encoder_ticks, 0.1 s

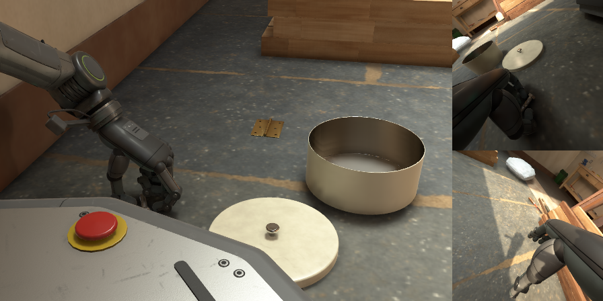R joints 20 36 83 34 -67 2, 687 -495 319, 0 0 -100, 100 0 0, 114, tips 18 -13 147, 25 124 148, 5 125 149, -15 125 145, -33 123 122. L joints -3 31 47 87 -56 -96, 337 500 -4, -10 -10 -99, -72 69 0, 15, tips 20 -33 127, 21 -80 129, 7 -52 88, -12 -48 79, -25 -47 71. Torso joints 279. Camera 114 -165 520, 43 74 -51, 86 -52 -2
2280,2455,2991,2439,1290,2071,114,18,-13,147,25,124,148,5,125,149,-15,125,145,-33,123,122,2017,2398,2587,3042,1411,950,15,20,-33,127,21,-80,129,7,-52,88,-12,-48,79,-25,-47,71,279

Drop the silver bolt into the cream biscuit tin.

2280,2455,2991,2439,1290,2071,114,18,-13,147,25,124,148,5,125,149,-15,125,145,-33,123,122,2018,2397,2584,3043,1411,948,10,20,-37,128,21,-76,130,7,-52,89,-12,-48,78,-25,-47,71,278
